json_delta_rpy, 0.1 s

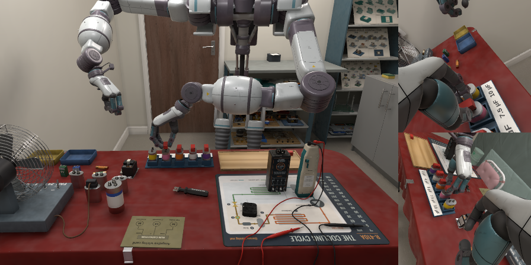R 375 -527 196, 1 -1 -100, 57 82 0, 10, tips 24 37 133, 26 80 136, 8 54 93. L 429 -279 101, 0 -2 -100, -28 96 -2, 12, tips 22 -42 153, 34 -74 154, 10 -75 154. Base. Camera 1438 65 600, -90 -18 -39, -19 98 -1

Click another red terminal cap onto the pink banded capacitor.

{"left": {"position": {"x": 0.0, "y": 0.0, "z": -1.2}, "grip": 0.00}}
